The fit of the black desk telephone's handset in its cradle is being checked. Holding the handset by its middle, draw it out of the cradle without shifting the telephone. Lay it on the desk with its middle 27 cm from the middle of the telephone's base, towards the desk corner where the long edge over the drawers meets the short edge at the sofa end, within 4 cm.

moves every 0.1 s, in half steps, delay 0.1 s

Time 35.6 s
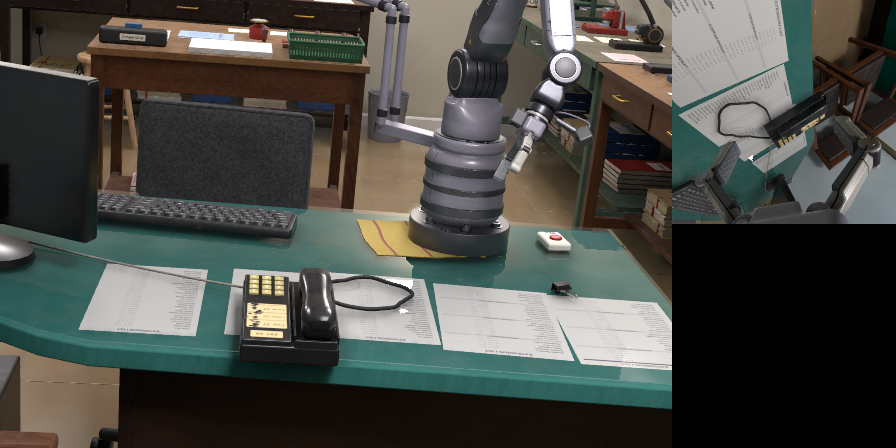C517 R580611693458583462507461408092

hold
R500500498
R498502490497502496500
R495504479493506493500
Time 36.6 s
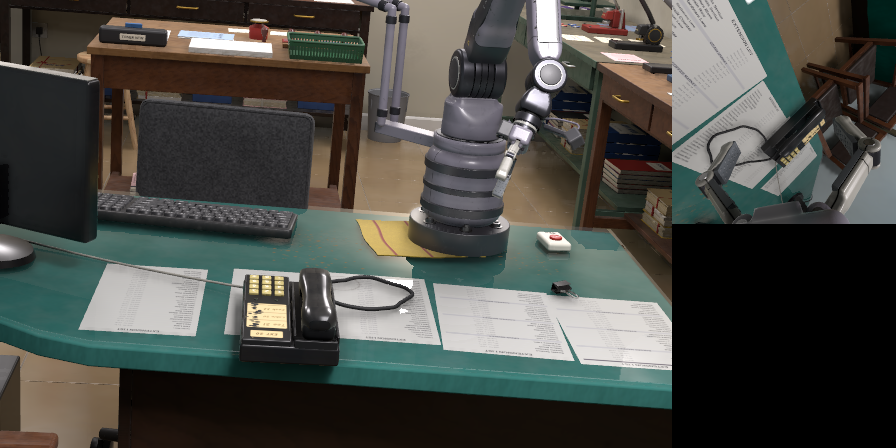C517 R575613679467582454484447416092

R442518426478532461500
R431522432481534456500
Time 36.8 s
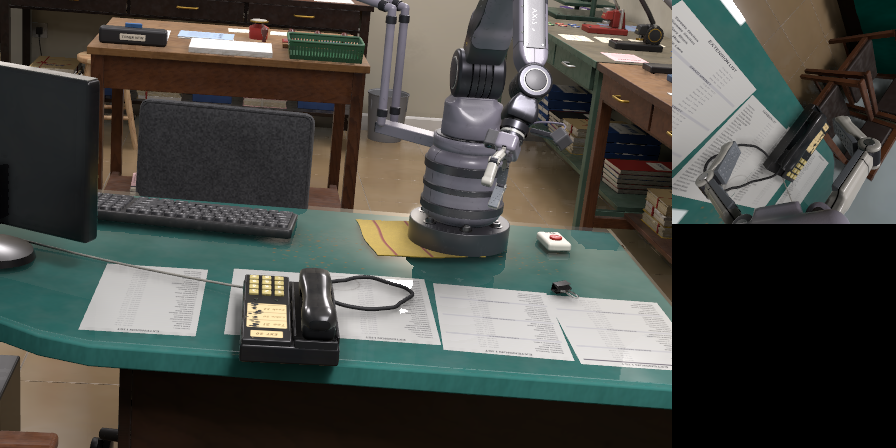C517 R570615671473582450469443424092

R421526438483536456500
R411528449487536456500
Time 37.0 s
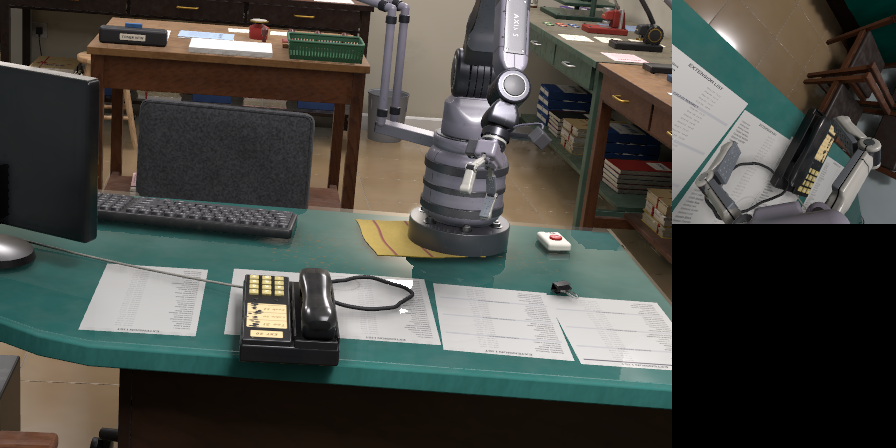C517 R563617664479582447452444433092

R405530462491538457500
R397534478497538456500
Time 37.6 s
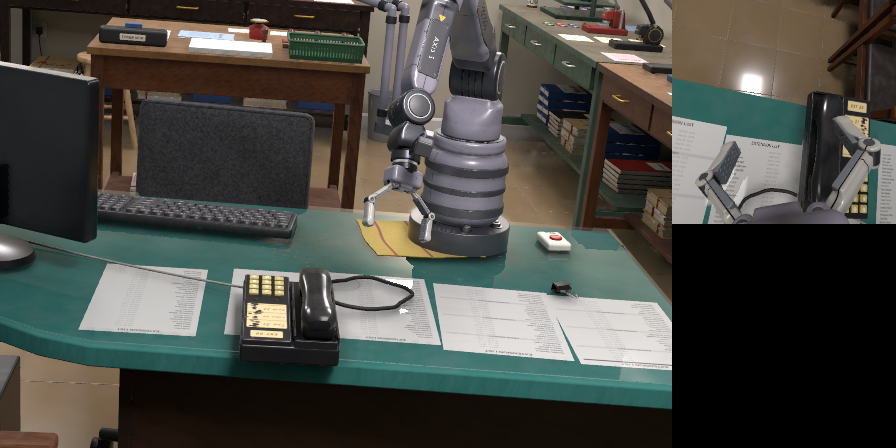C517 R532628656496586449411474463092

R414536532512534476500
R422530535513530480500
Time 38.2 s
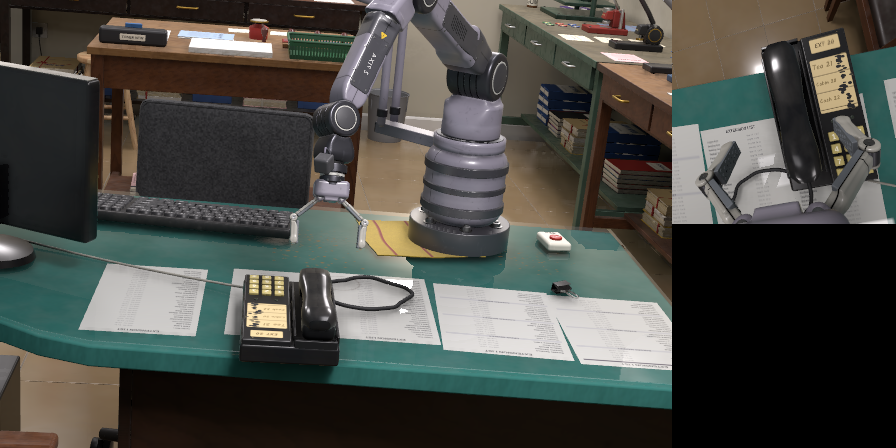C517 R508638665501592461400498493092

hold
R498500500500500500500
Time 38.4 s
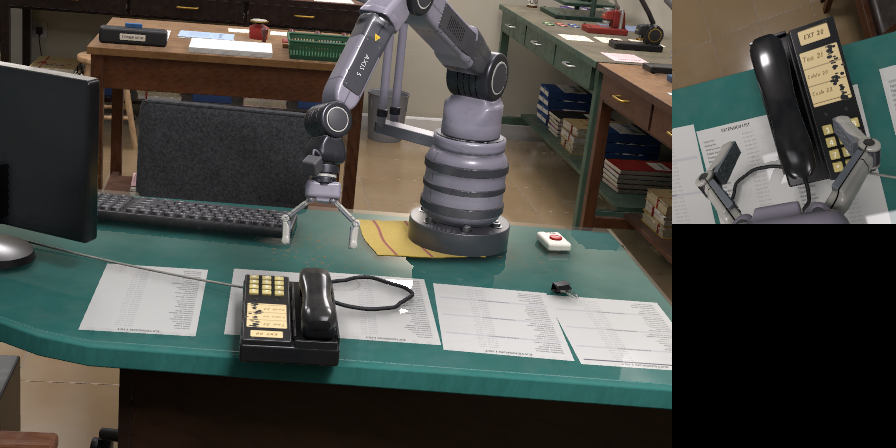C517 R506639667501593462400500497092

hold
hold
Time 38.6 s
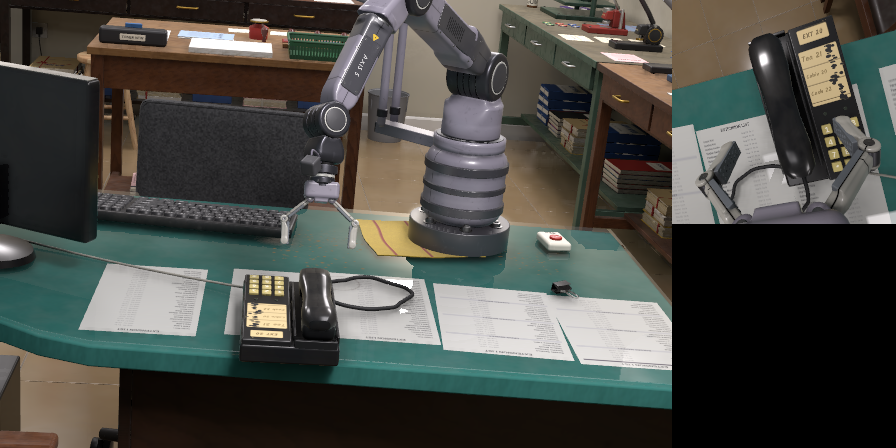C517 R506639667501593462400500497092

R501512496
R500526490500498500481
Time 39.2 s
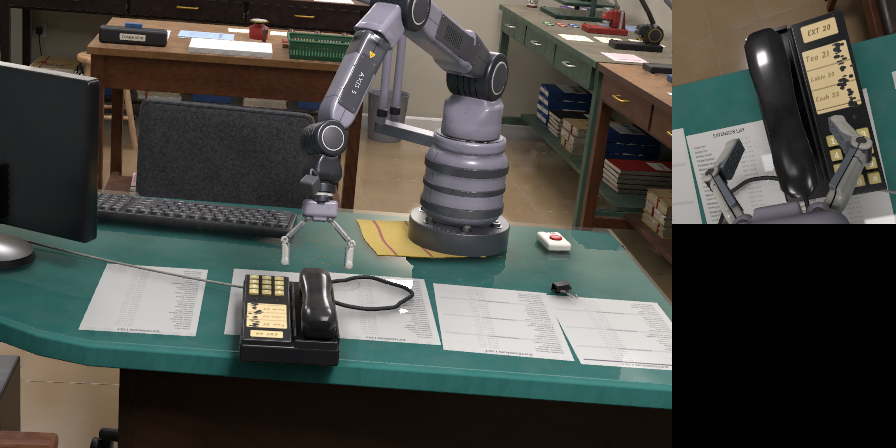C517 R506647664502593462400500494082

R502536486
R500524490
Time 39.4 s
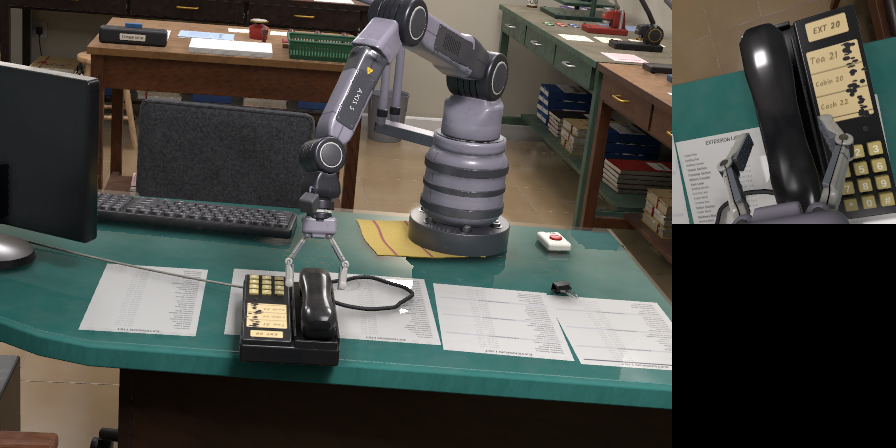C517 R506653662503593463400500492064

R501514494
hold
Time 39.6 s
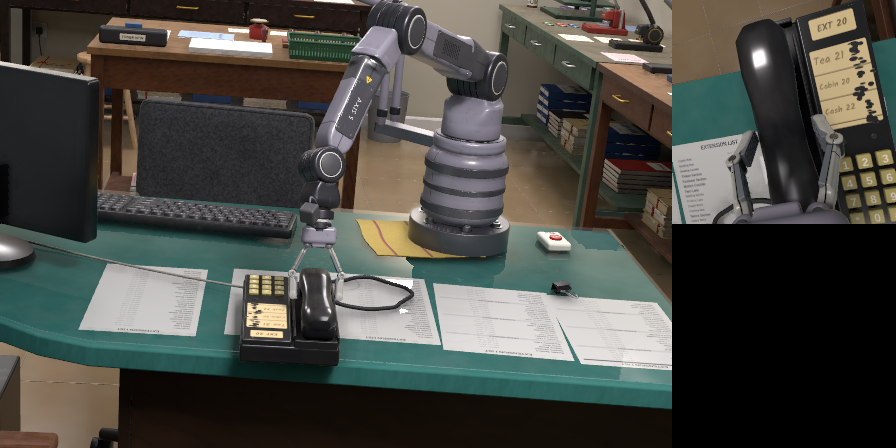C517 R506656661503593463400500492058

hold
R500498500500500500475
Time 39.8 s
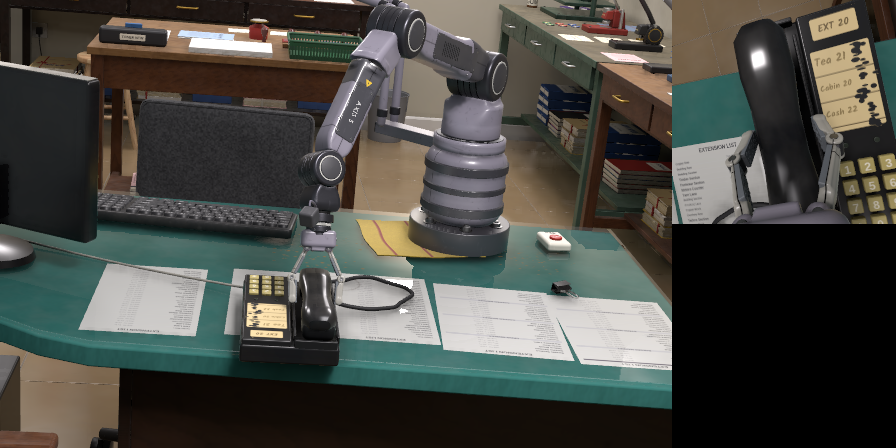C517 R506656660503593462400500492058

hold
hold
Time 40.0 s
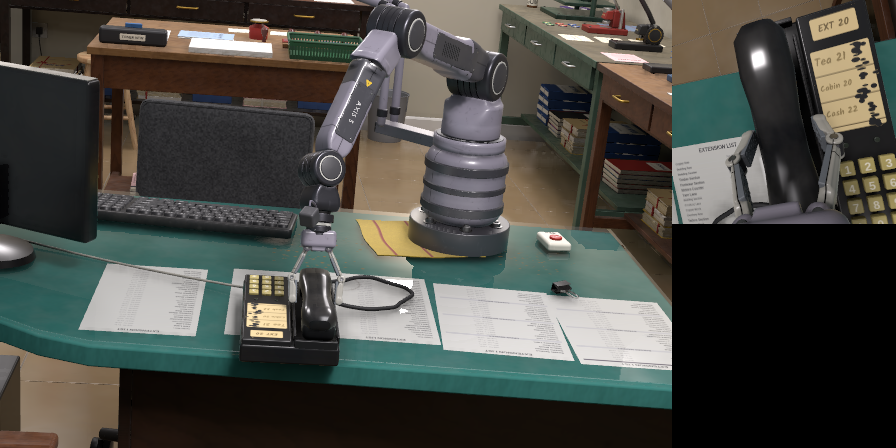C517 R506656660503593462400500492058

hold
hold
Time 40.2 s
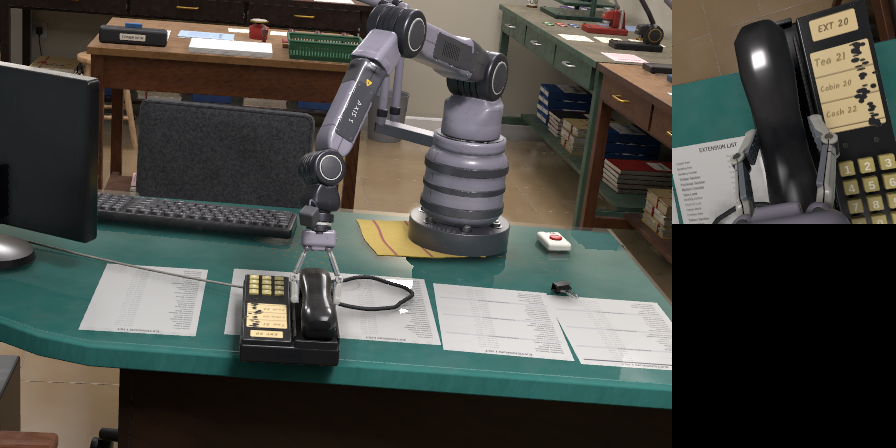C517 R506656660503593462400500492048

hold
hold
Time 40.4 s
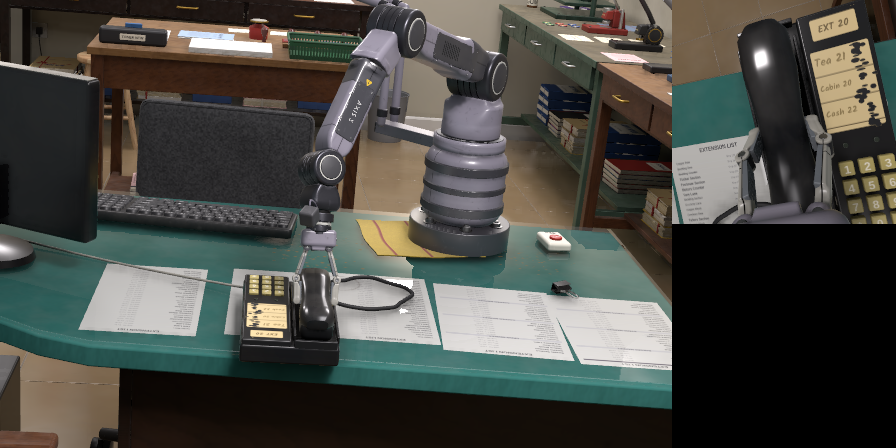C517 R506656660503593462400500492044

hold
hold
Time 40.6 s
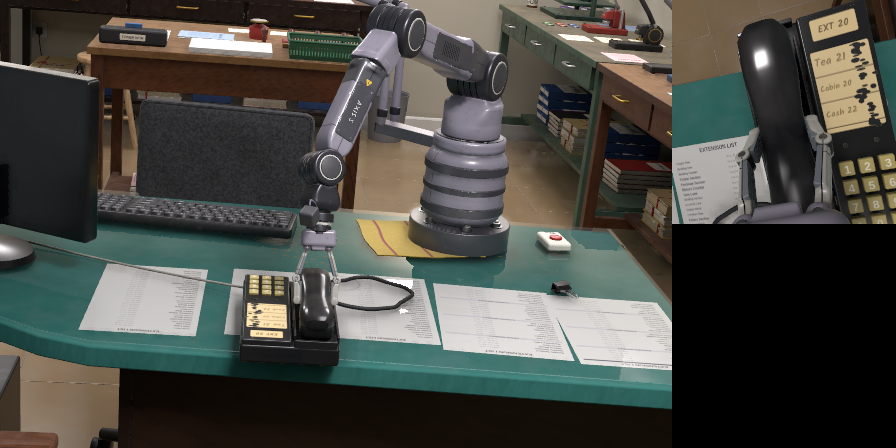C517 R506656660503593462400500492044

hold
R500492500
R500482500
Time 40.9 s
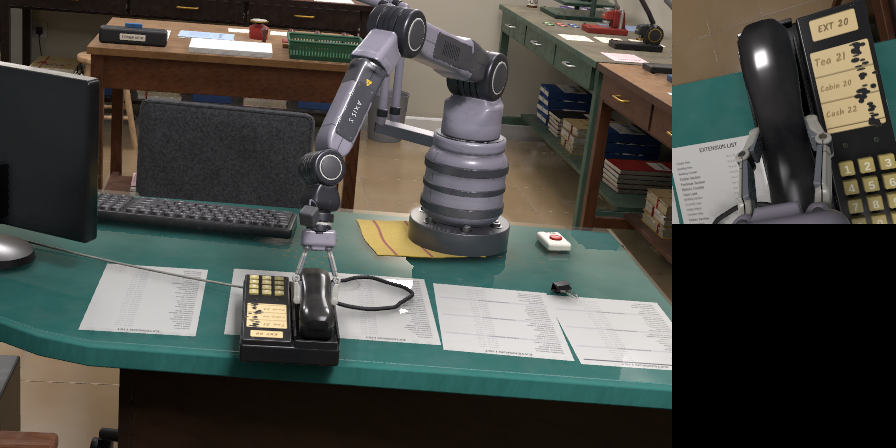C517 R506656660503593463400500492044

R498466500
R500454500
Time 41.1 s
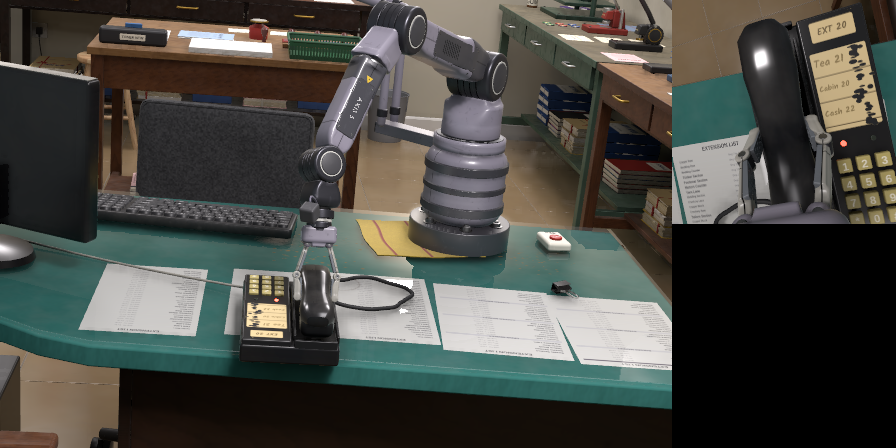C517 R506654660503593463400500492044

R500452500
R500460500
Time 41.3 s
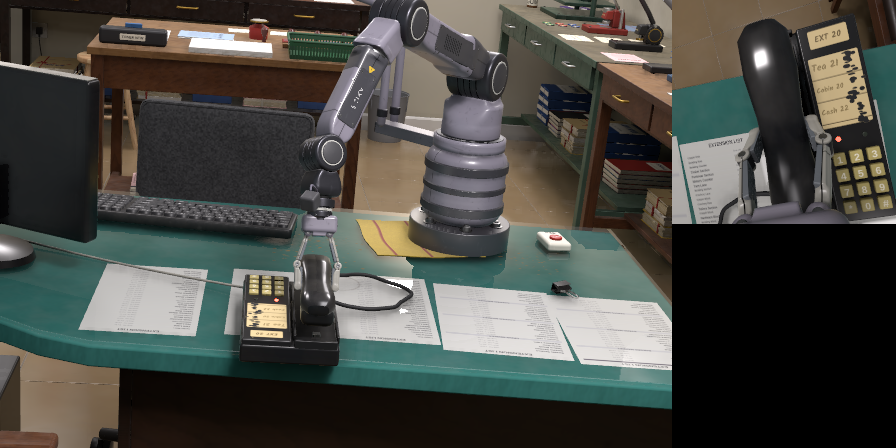C517 R506649660503593462400500492044

R500478500
R500490500
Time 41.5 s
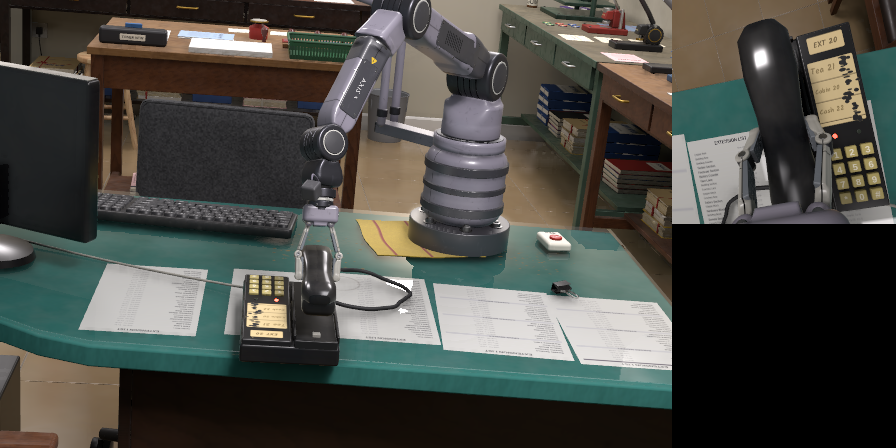C517 R506645660503593462400500492044

hold
hold
R506498509500498500500
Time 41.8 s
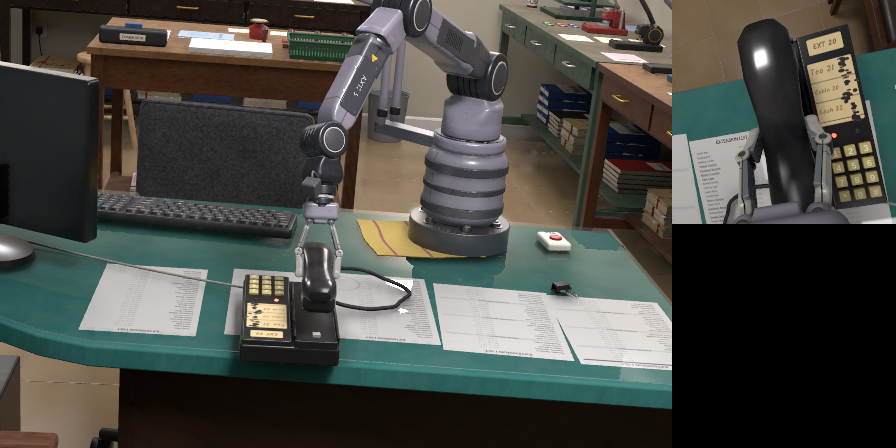C517 R506645660503593462400500492044

R515498520500494500500
R529496540500484500500
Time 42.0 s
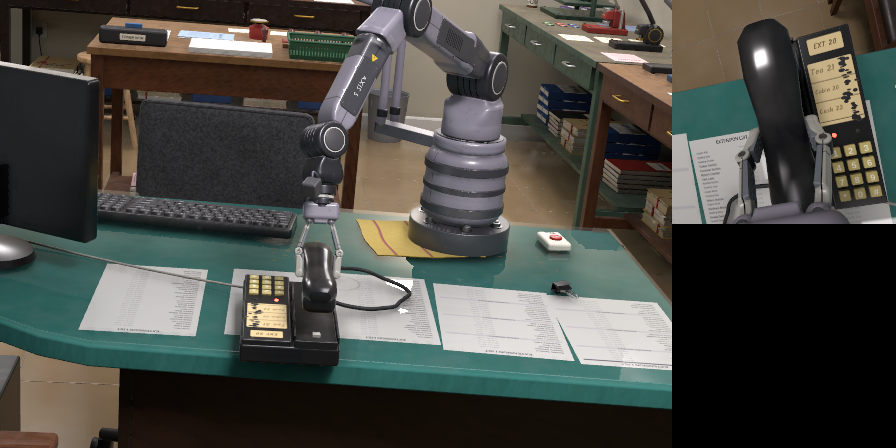C517 R507645661503593462400500491044

R541494556500476500500
R552496571502468500500
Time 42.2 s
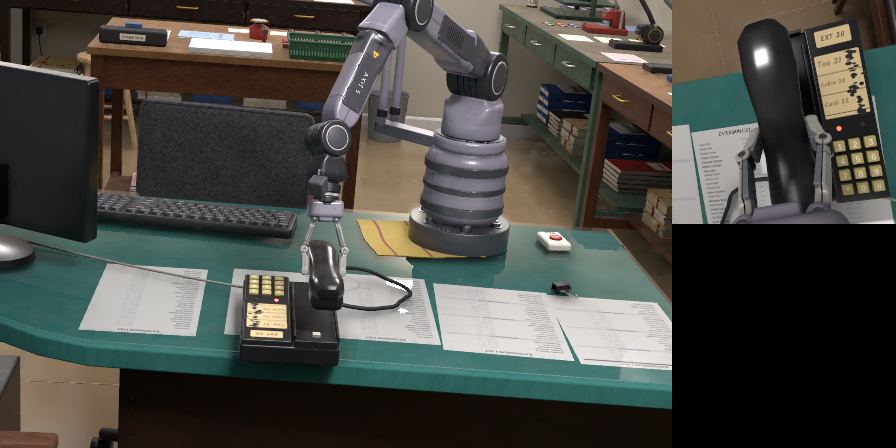C517 R510645665505593462401500487044

R557498576502462500500
R559500578502456500500
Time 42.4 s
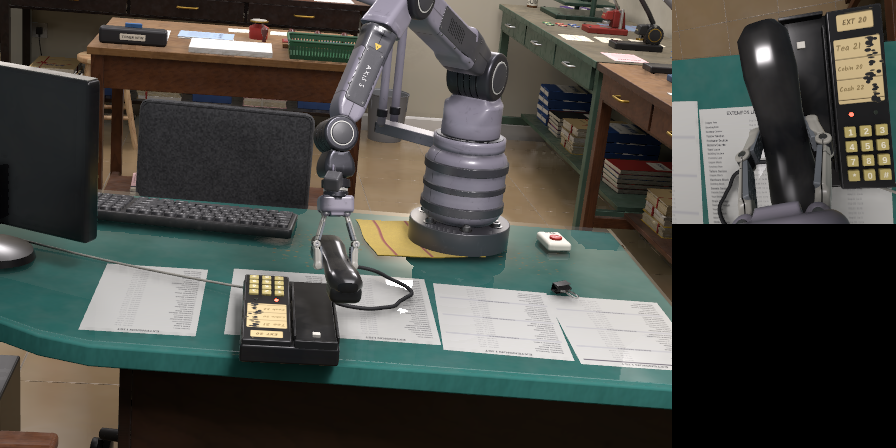C517 R515644672509593463403500476044

R556500574500454500500
R554502570500454500500
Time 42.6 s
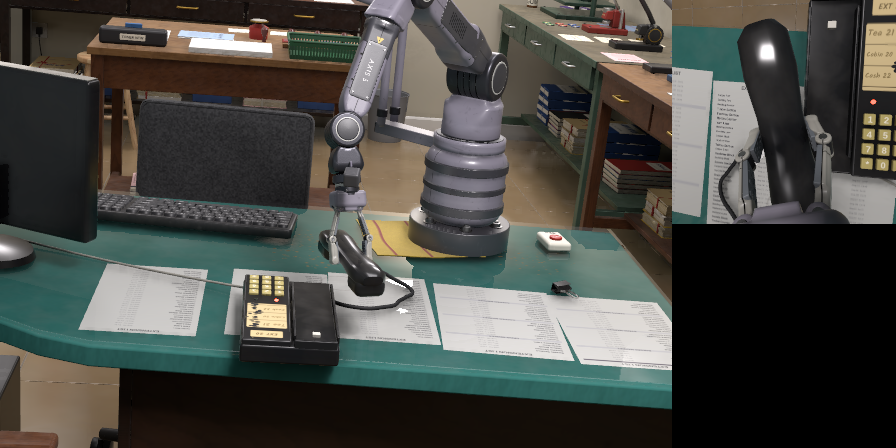C517 R521644680515593465408500462044

R549504565500454500500
R546508562502454500500
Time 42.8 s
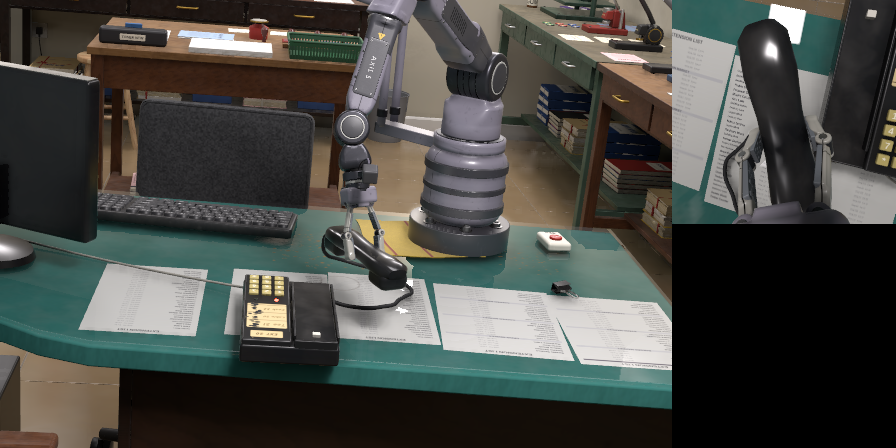C517 R526645687520593468415500447044

R544510560502454500500
R541514556500454500500
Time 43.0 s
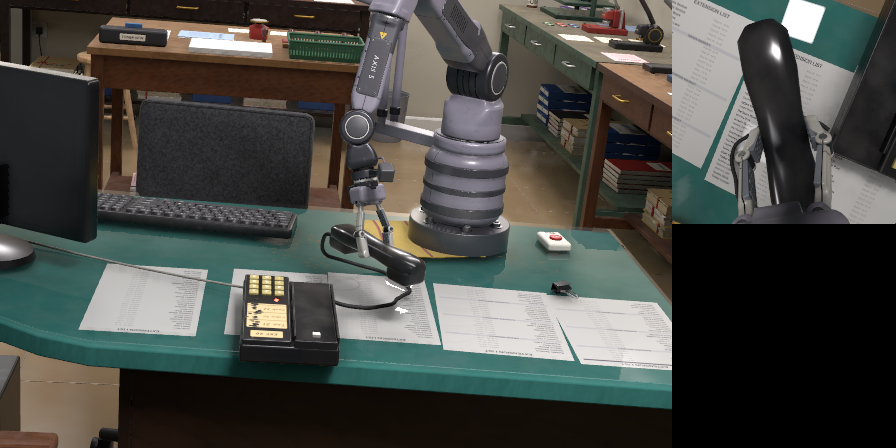C517 R531645693525593472425500434044

R539516553500456500500
R536522547500456500500
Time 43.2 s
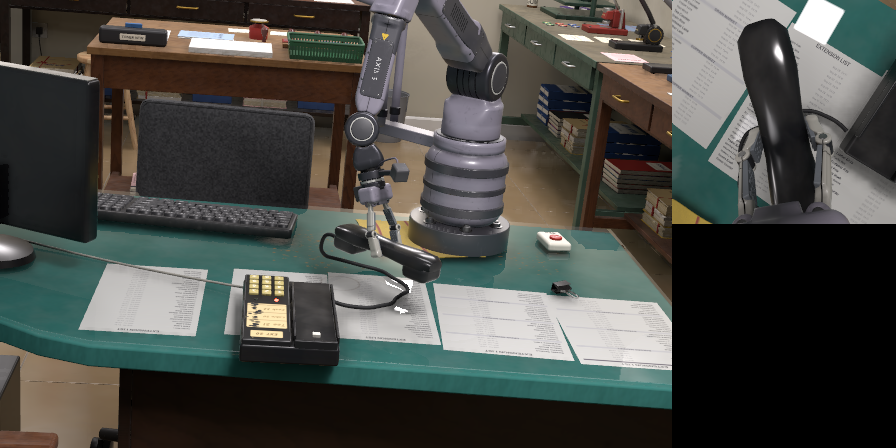C517 R536647699529593476437500422044

R535528545502456500500
R530540538502462500500
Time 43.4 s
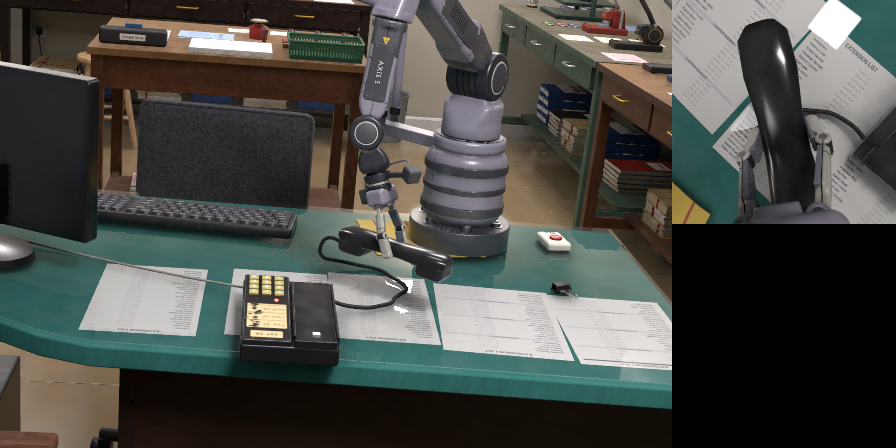C517 R540649704533593481450500413044

R523548529500470500500
R513548520500482500500
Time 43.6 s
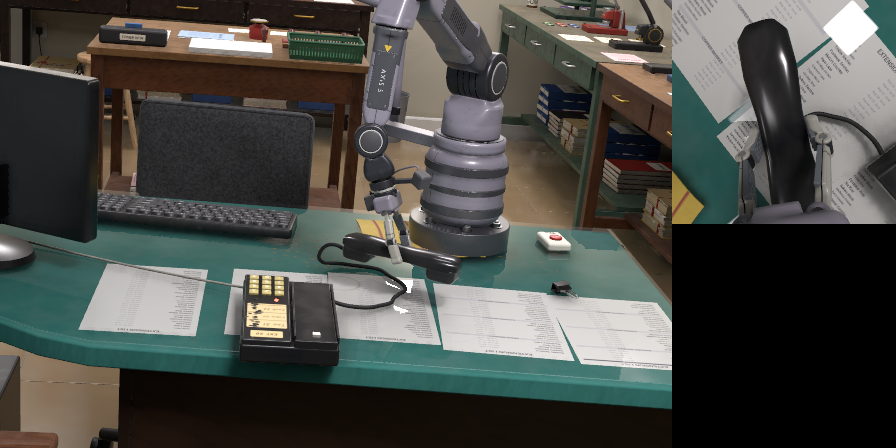C517 R543653709535593486463500407044

R508544511500492500500
R503536504
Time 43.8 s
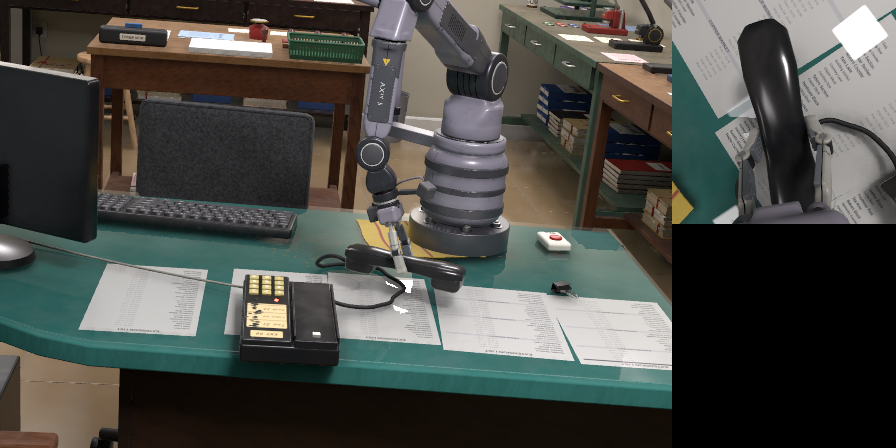C517 R544658711536593489471500404044

R500528502
R498518500
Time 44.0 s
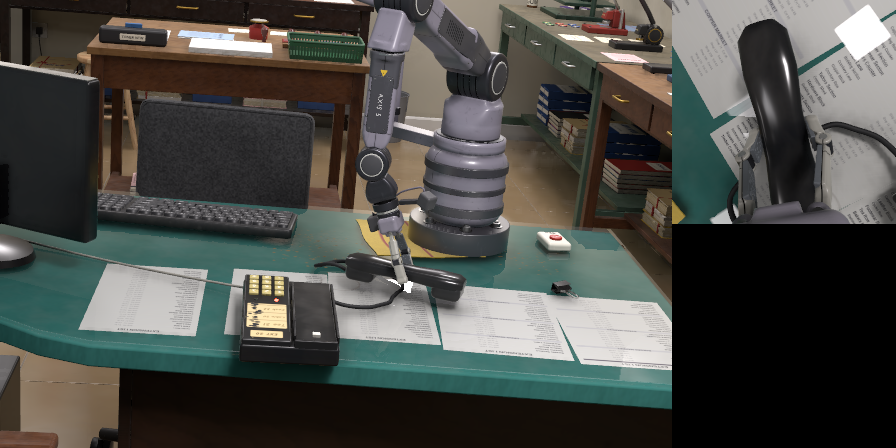C517 R545662711536593490472500404044

R500514500500500500500
R500508500
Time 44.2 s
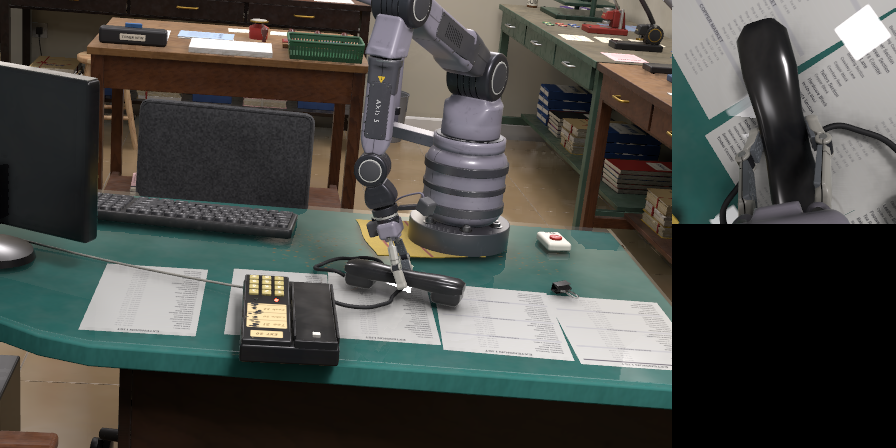C517 R545664711537592489471500404044

hold
hold
R500510500500500502538
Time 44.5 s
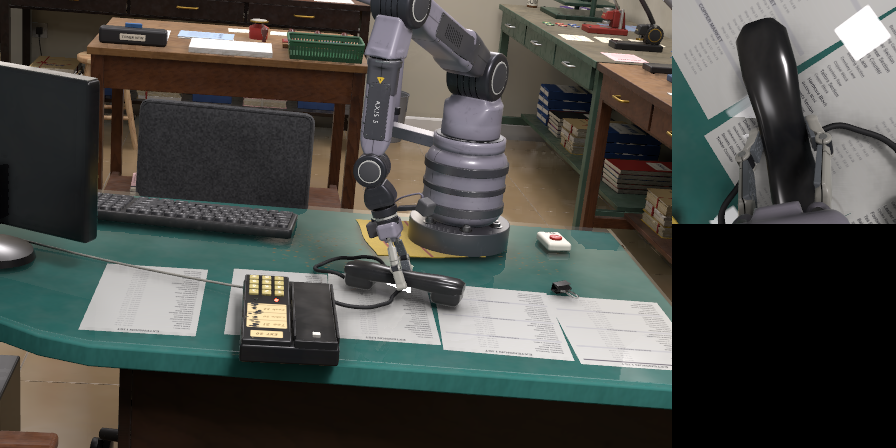C517 R545664711537592489471500404043

hold
hold
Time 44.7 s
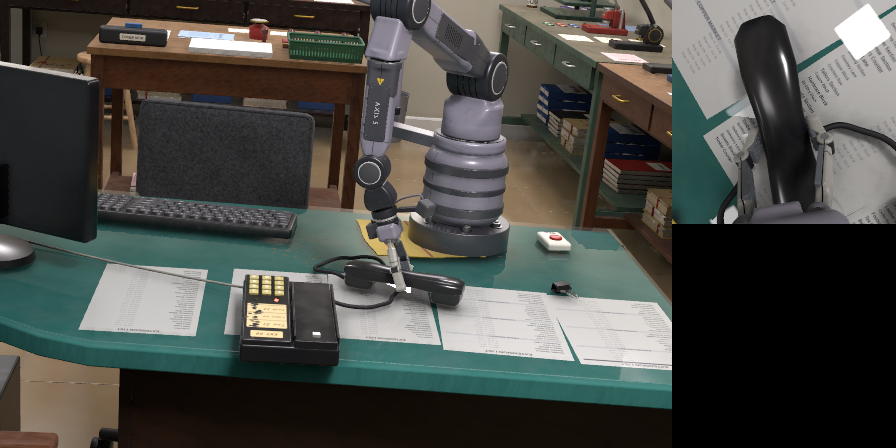C517 R545665711536593489471500404048

hold
hold
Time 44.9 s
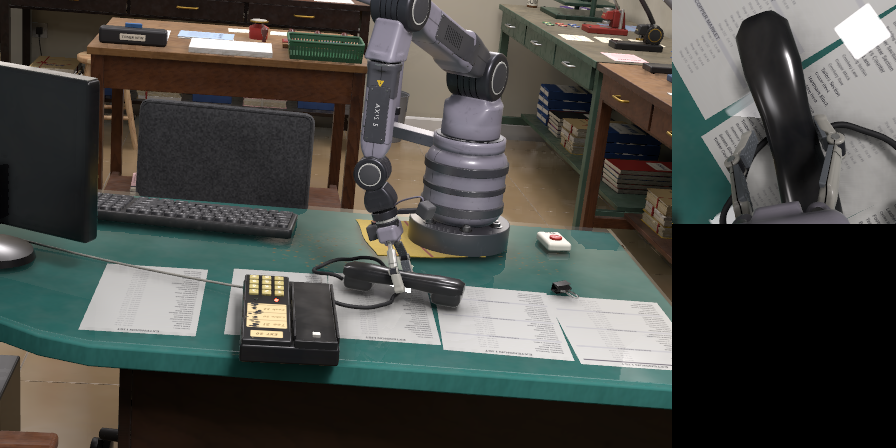C517 R545666711536593489471500404064

hold
hold
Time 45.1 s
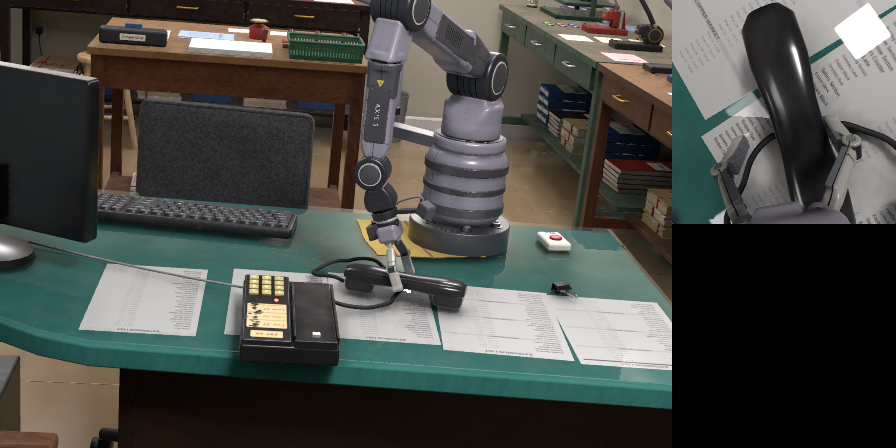C517 R545666711536593489471500404081

hold
R500494500500500500510
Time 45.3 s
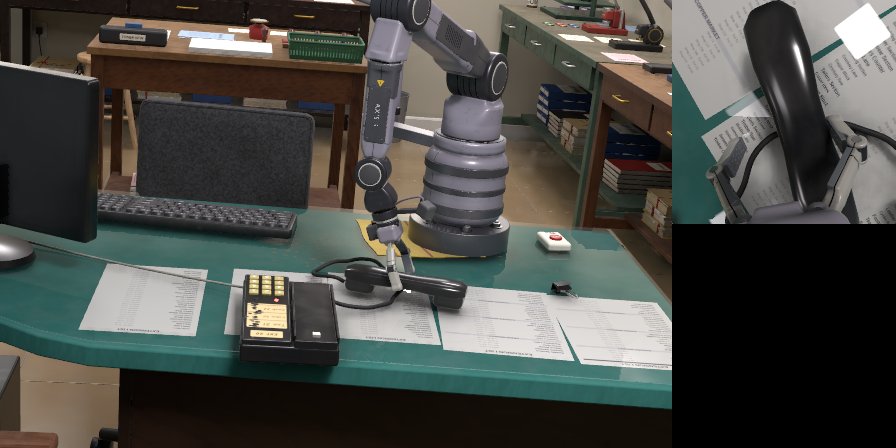C517 R545666711536593489471500404082

R498482500
R494462501
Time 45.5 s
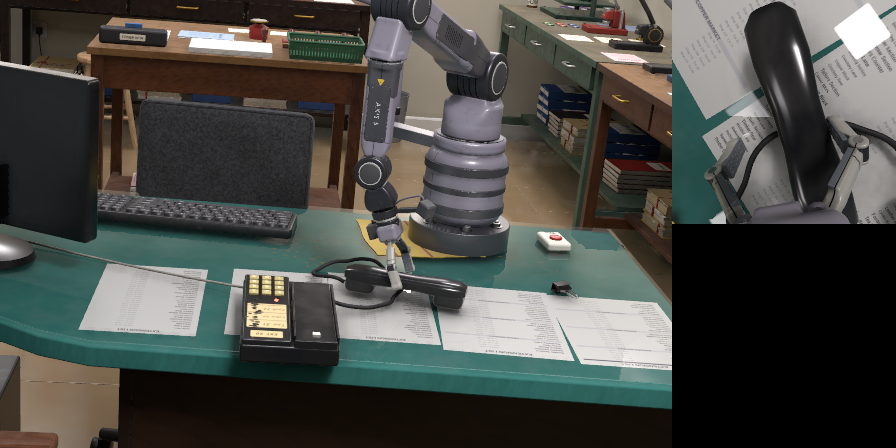C517 R545665711536593489471500404086

R490440502
R488422504
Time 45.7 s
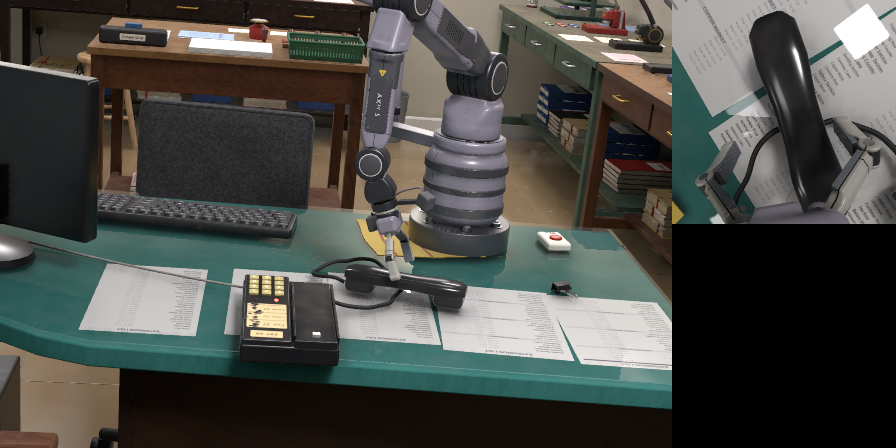C517 R544660711536593489471500404092

R486410504
R486412504
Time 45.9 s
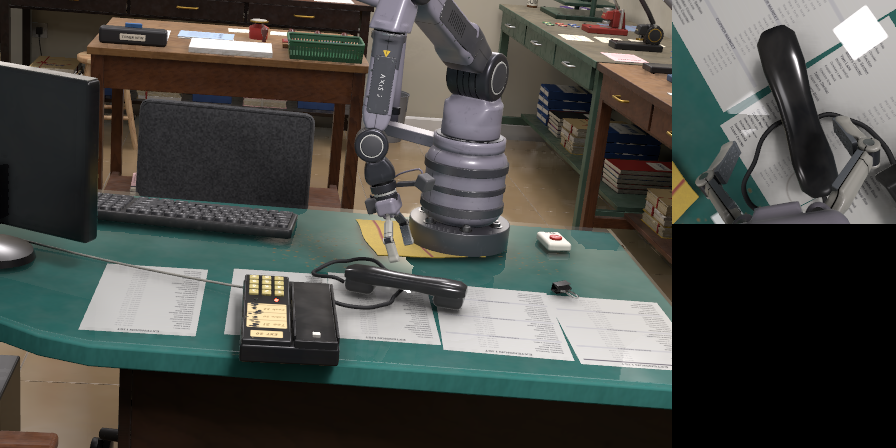C517 R543651712536593489471500404092

R488422504
R492442501
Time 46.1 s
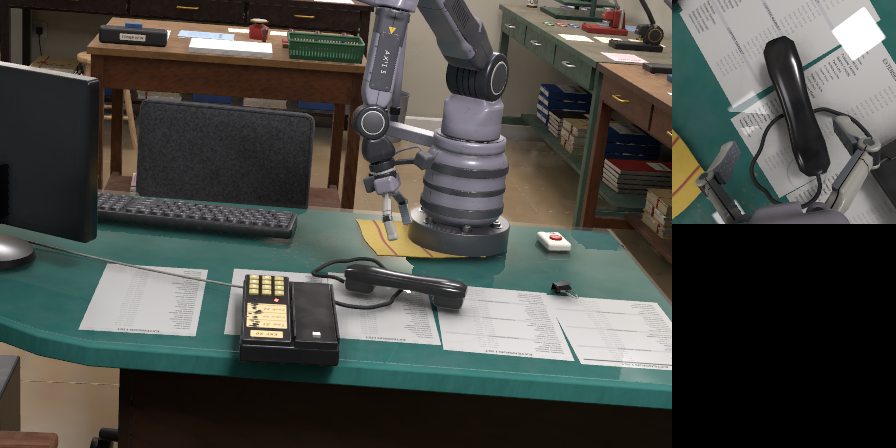C517 R541642712536593489471500404092

R494462501
R496480501
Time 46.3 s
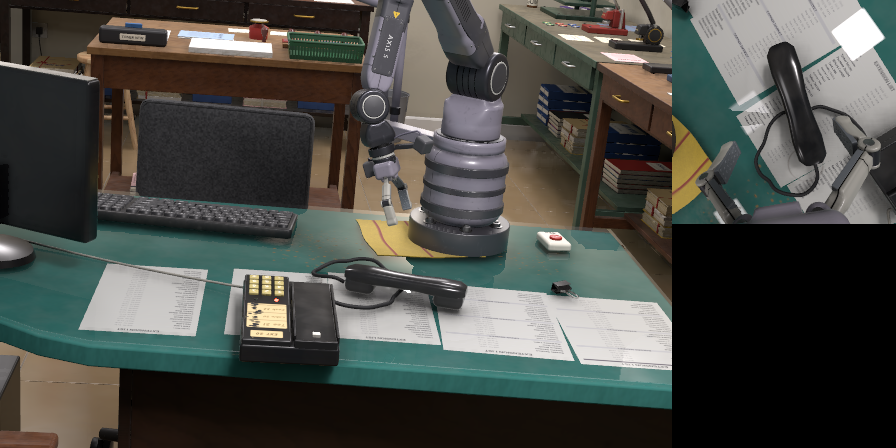C517 R541637713536593489471500404092

R498492500
hold
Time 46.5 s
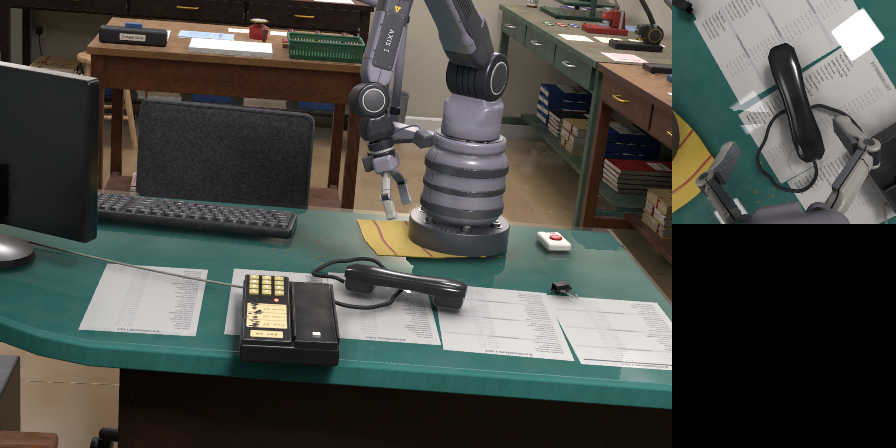C517 R540635713536593490471500404092

hold
hold
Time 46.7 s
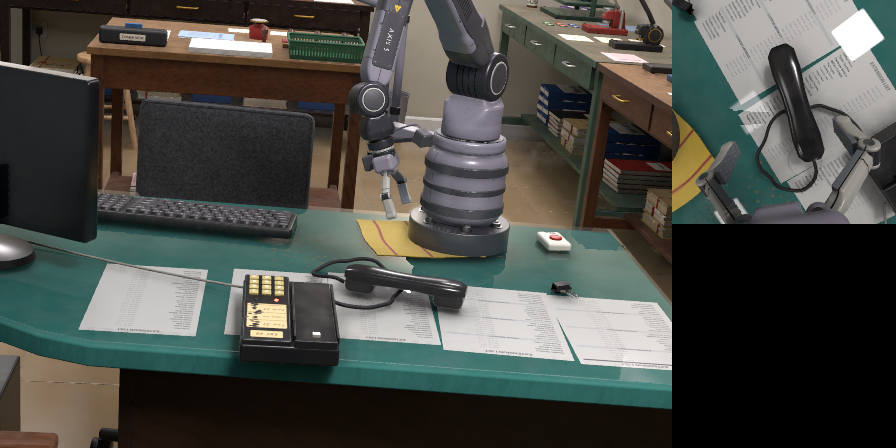C517 R540635713536593490471500404092

hold
hold
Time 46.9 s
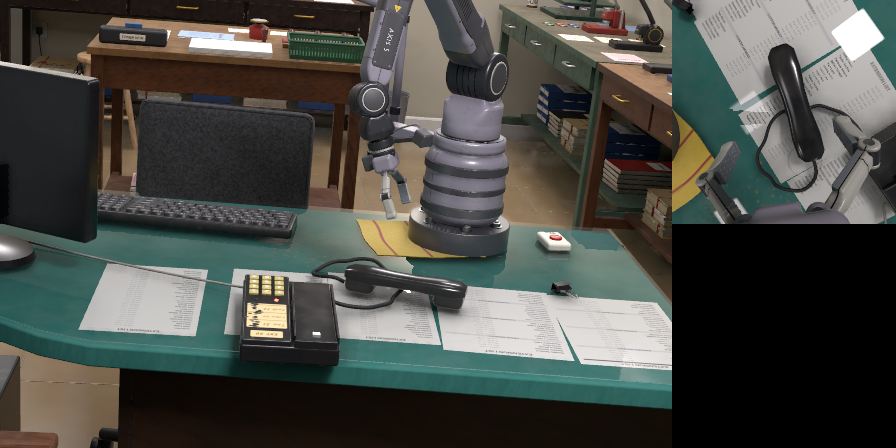C517 R540635713536593490471500404092

hold
hold
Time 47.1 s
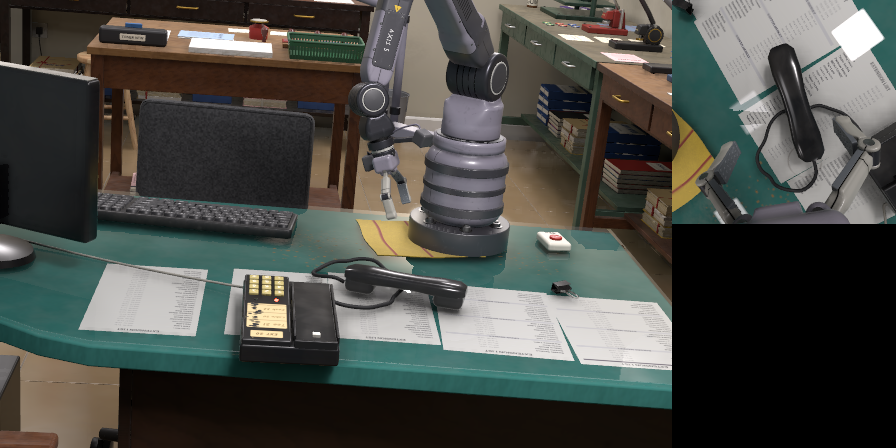C517 R540635713536593490471500404092

hold
hold
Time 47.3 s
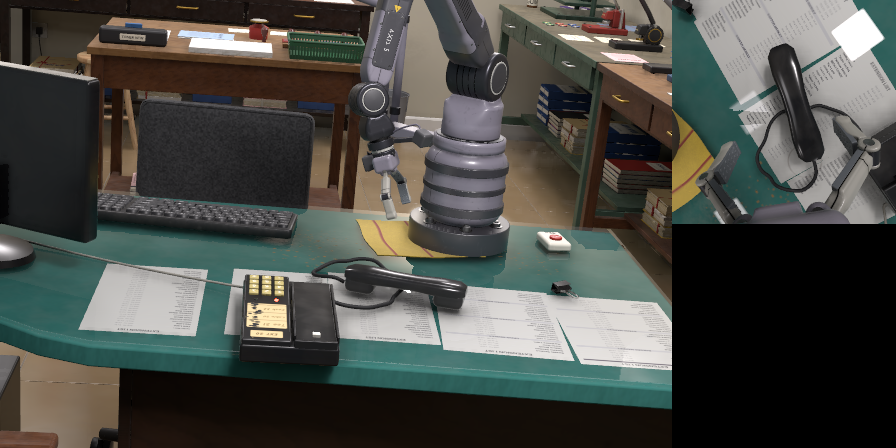C517 R540635713536593490471500404092

done
